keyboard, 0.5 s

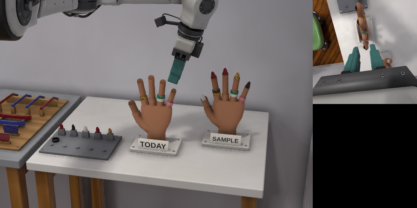R 50 491 1339, -28 96 6, 22 0 98, 27. Base. Camera 711, 0 39 92, 100 0 0

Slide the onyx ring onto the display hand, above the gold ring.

> a102 r22 w10 i1 q12 l5 z4
